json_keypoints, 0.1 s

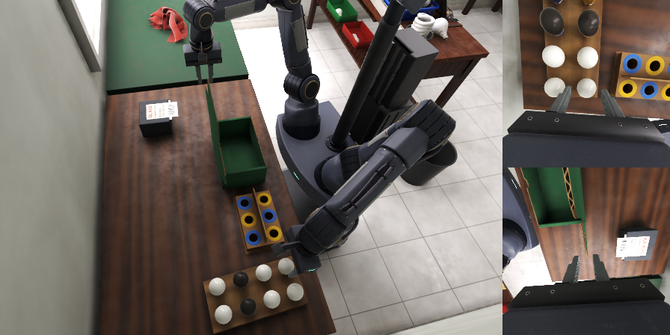R 434 -225 240, -1 0 -100, 99 -17 -1, 25. L 403 394 98, 20 -4 -98, -15 -99 1, 57. Camera 636 579 944, -25 -50 -83, -92 38 5
{"right": {"points": [434.5, -225.2, 359.9, 411.6, -221.2, 240.0, 455.9, -228.9, 239.7]}, "left": {"points": [378.9, 398.0, 215.9, 397.3, 355.6, 98.7, 409.2, 431.6, 98.3]}}

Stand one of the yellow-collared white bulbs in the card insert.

{"right": {"points": [434.4, -224.9, 360.3, 411.5, -220.9, 240.5, 455.8, -228.7, 240.2]}, "left": {"points": [380.6, 396.2, 203.2, 399.1, 353.8, 86.0, 411.0, 429.8, 85.6]}}
